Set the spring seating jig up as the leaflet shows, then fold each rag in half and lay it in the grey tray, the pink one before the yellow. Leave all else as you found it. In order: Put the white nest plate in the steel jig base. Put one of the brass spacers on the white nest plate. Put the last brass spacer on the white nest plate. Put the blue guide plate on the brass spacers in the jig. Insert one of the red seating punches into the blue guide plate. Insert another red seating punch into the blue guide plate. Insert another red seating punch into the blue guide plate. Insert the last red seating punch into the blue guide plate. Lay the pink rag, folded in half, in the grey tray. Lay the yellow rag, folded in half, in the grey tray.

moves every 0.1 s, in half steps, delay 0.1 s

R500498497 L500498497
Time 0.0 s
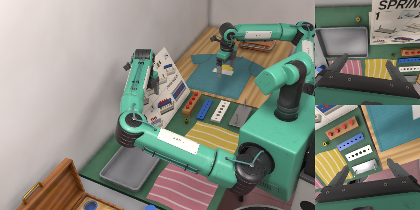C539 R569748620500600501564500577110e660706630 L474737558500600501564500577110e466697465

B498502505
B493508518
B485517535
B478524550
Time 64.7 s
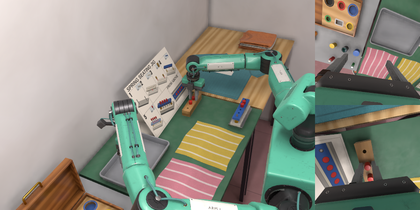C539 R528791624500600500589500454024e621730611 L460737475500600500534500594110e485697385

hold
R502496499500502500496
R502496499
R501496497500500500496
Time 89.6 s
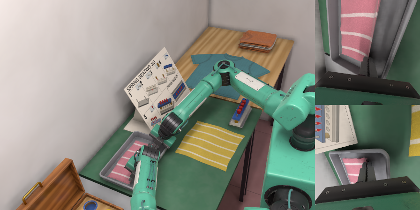C539 R477797541458588522578547459002e564731594 L452796496459588522578547459003e478730392

L502496499
hold
R503498498
R507488495 L508488497
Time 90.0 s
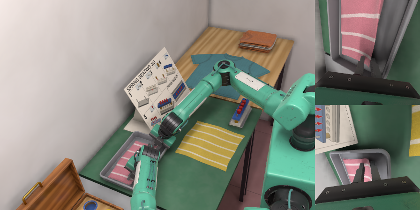C539 R477797541458588522578547459018e564731594 L452796495459588522578547459018e478730392

R513472491 L514472493
R524446486 L523450487
R535428481 L532432483
R541416479e513454505 L541420482
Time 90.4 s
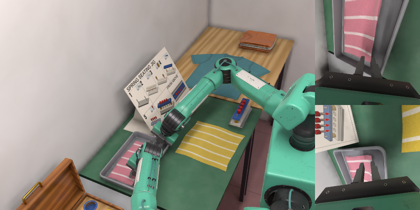C539 R481787538458588522578547459018e567727595 L457787493459588522578547459018e478725389

R547412480500500500522e515454504 L549418483499500498522
R563432496498502494500 L561438497497500495500
R581464515495502489500 L573464515494502492500e503472532
R590498535493502486500 L586492533493502486500e501486555
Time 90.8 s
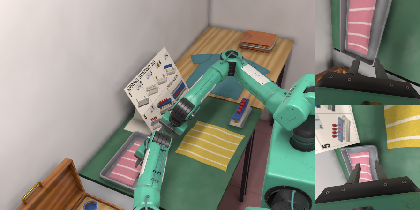C539 R494774538462590521579544458040e574719599 L469774493462590521579543457040e479717390

R592520546490502482500 L590510543491502484500e502498569
R592530549490502482500 L591526547490502482500
R591532547490502482500 L587530549490502482500
R592532546490502482500 L587530549491502484500
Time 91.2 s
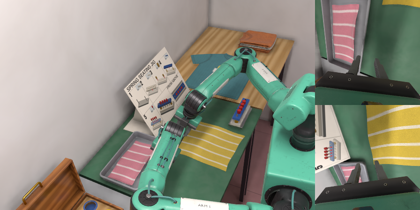C539 R514779548473595515583531454040e593723607 L488779503474595514583530454040e480718405

R592530546490502482500 L589530548491502484500
R593528548490502482500 L590532550490502482500
R593530548490502482500 L590532550490502482500
R592530546491502484500 L589530548491502484500e524526581
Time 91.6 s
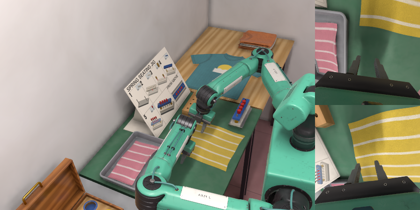C539 R533786559485599508586517451040e616728610 L507786514486599507586516451040e483724423

R589528545491502484500 L586528548491502484500e527524578
R585526543491502484500 L582528545491502484500
R578524539493502486500 L574526541493502486500
R558518528495502489500 L555520528496502491500
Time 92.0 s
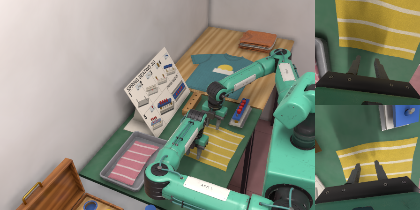C539 R551792568496600502586504449040e636730609 L524792524497600501586503449040e489729438

R539510517497500492500 L537510518498500494500
R516502506499500496500 L519504506499500496500
L506500501
hold
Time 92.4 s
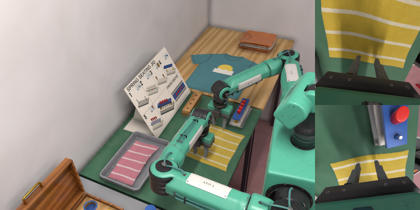C539 R556794571500600500586500449040e640730608 L529794527500600500586500449040e491732442

hold
R502498499
hold
R502504496 L502502496
R504512495500498500500 L507512495500498500500
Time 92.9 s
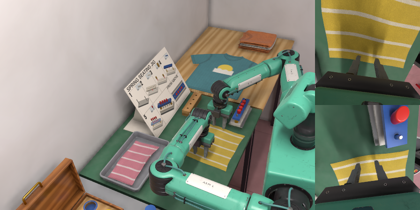C539 R556794571500600500586500449040e641730608 L529794527500600500586500449040e491732442

R505520494500496500500 L507520495500496500500
R505524497 L505522497
R503522498 L503518498
R501514497 L503514498
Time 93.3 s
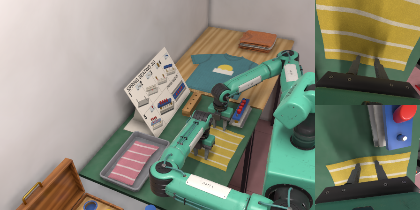C539 R557799570500600500587500450040e640731608 L530798526500600500587499450040e491734442

R501508497 L502508499
L501506497
R501506497499500498490 L501506497500500500490
L501504497
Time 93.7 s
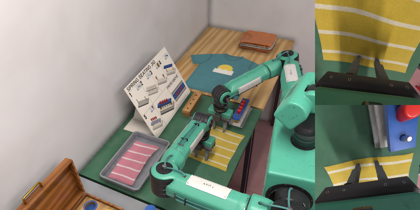C539 R556800570500600501587501450040e640731609 L530799526500600500587500450039e491735442

R501506497500500500490 L502504499499500498490
R502506496500500500490 L502506499
R505506497499500498490 L503506498500500500490
R503506498499500498490 L502504496500500500490
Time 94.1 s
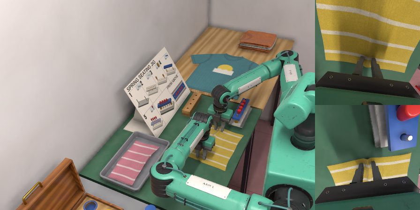C539 R556800570499600501587501450022e640731609 L530799526500600500587500451022e492735442

R502506499499500498490 L502504496499500498494
R503506498497500499494 L502506496499500498494
R503506498500500500494
R503508498500500500500 L503506498502500499495
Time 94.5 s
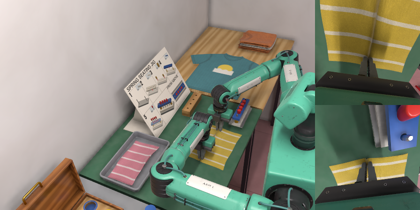C539 R556800570500600500587500450003e640731609 L530799526500600500587500451003e492735442

hold
hold
R501494497 L501494497
R501478497 L501476497
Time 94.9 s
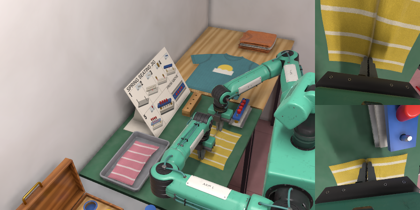C539 R556800570499600501587501450003e640731609 L530799526500600501587501451002e491735442

R501450497 L501448497
R502424496 L502426496
R502410496e502492499 L502412496e502450503
R499408498e496488501 L499408498e504446502
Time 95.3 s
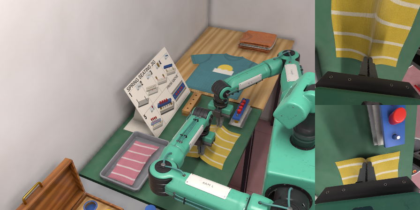C539 R557788570500600500587501450003e642730608 L530788526500600501587500451002e491727441

R491410497 L491410497e503452501
R480412492501500502500 L480412492499500503500e500456493
R457422483503498505500 L460424484502500506500e492458474
R436434478505498507500 L438434477506498508500e486462461
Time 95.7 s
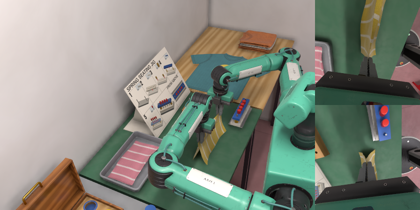C539 R553770569498600501587502450003e635726609 L527769525499600500587501450002e490717438

R418456472507498510500 L419456471507498510500e480474450
R405474468506498513500 L407476467505498511500
R400488467506498513500 L401488466506498513500
R397492467506500513500 L400492464507498514500
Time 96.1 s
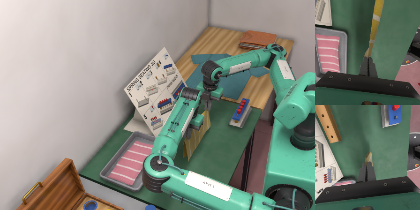C539 R535761564491599505587510452003e615721610 L509761519492600505587509452002e486713426

R397496467507500514500e403478486 L402496463507500514500
R397496467507498514500e405484483 L400496464507500514500
R397494467507498514500e408488479 L400496464507498514500
R398496468507498514500e409490473 L400496464506498513500
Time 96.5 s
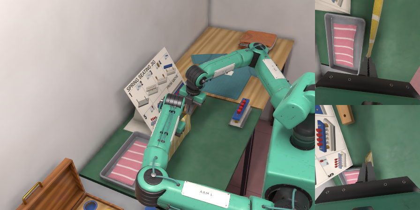C539 R513760557482598510586520454003e594717606 L488760512482598510586521453002e482713414

R398496468507498514500 L401494466506498513500
R399496470507498514500 L400494467507498514500
R397496474507500514500 L399494473507498514500e494504460
R394496480509500513500 L398496478506498513500e497502471
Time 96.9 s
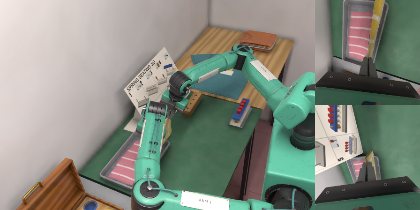C539 R491760550473595514584530456003e576716600 L466759506473595514584531455002e480714404

R394496490507498514500 L396494489506498513500e498506487
R395496502506498513500 L397496498506500513500e498512501
R396496515506500513500 L398496510506500513500e500512517
R398496524505500511500 L400496520505500511500e502514535
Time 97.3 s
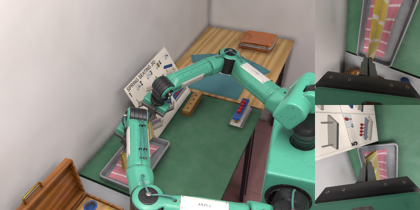C539 R471759549466592518582539458003e565715593 L446759504466592518582538457002e480715402

R408496532505500511500 L410496528505498511500e506510547
R425498535506500508500 L424496530506498508500
R447498529505498507500 L446494527505500507500
R466498521 L468496517
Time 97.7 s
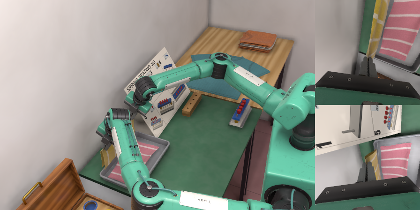C539 R451759554460589521579545459003e556716586 L426758509460589520580545459002e481717410

R485498510 L487498509
R498498504
hold
hold
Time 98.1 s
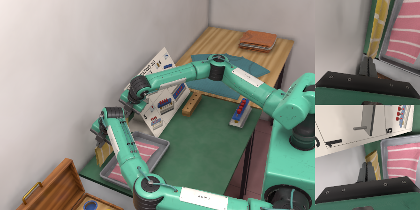C539 R446759557458588521579547460003e554717584 L422758512459589521579546460002e481718414

hold
hold
hold
hold
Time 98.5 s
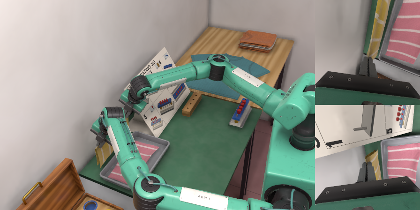C539 R446759557458588521579547460003e554717584 L422758512459589521579546460002e481718414

hold
hold
hold
hold
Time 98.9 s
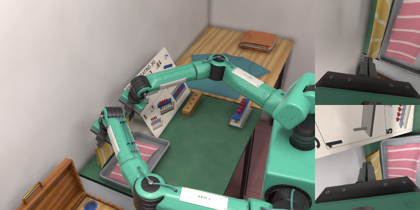C539 R446759557458588521579547460003e554717584 L422758512459589521579546460002e481718414

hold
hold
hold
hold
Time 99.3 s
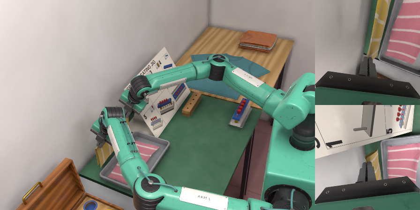C539 R446759557458588521579547460003e554717584 L422758512459589521579546460002e481718414

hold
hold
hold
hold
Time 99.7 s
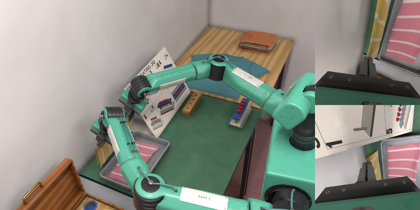C539 R446759557458588521579547460003e554717585 L422758512459589521579546460002e481718414

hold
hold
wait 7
R507506495 L507506495
R513518491 L513520491
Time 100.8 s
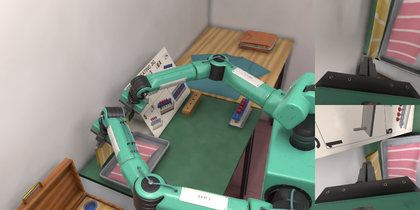C539 R446759557458588521579547460003e554717585 L422759512459589521579546460002e481718414

R523536487 L521536485
R530548484 L531548481
R537554480 L539554478
R542554476 L543554475e493518468
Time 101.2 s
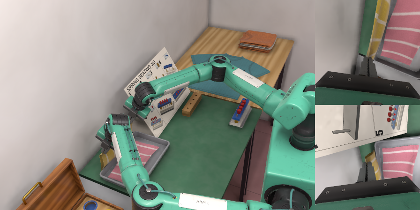C539 R451768554458588521579547460003e556720587 L427767509459589521579547460002e480721410

R543550475 L545550474e494516470
R548550474 L548548474
R548548474 L548550474
R548548474 L548548474
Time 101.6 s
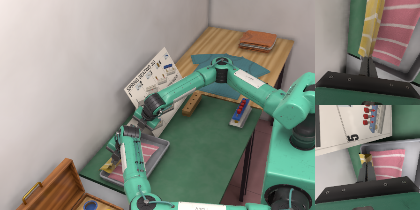C539 R460779549458588521579547460003e560725590 L437778504459588522579547460002e479725402

R548548474e510514508 L547548473
R548548474e510518508 L547548473
R546546475e506520505 L547548473
R545544477e506522505 L545544477e500510490
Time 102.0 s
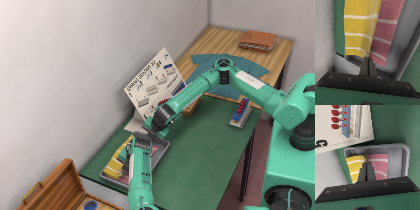C539 R471791544458588521579547460003e564729593 L447790498459588522579547460002e478731394

R535534481 L535534481e500514490
R523524487 L524522486
R512510492 L512510492
R505502497
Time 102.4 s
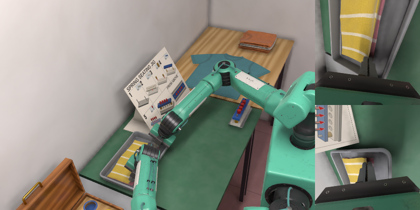C539 R477797541458588521579547460003e565732594 L453796496459589521579546460002e478733392

hold
hold
R502498499501500502515 L502496499501500502516
hold
R502498499
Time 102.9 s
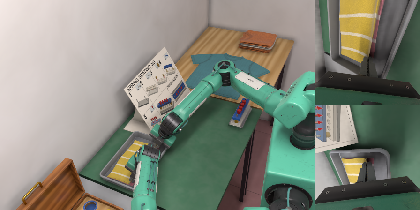C539 R477796541458588521579547460004e565732594 L453796496459588522579547460006e478733392

hold
R502498499
R507488495 L507486495
R514472493 L514472493
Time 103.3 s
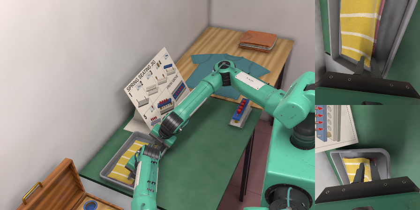C539 R477796540458588521579547460018e565731594 L453795495458588522579547460018e478733391

R524448486499500498500 L524448486
R537430480498500497540 L537432480498500497540
R554432470493500486540 L554432470491500484540
R568446461486500473536 L568446465485500471540
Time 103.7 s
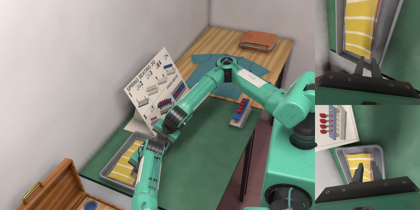C539 R485784537462590519580543459045e567726596 L461783491462590520581543459042e478727387

R573454457482500464500 L575456461481500465500e502468496
R574458459481500462500e497478495 L575460461481500462500
R570462461482500464500 L572462463482500464500
R564464463482500466500 L564464466483500468500
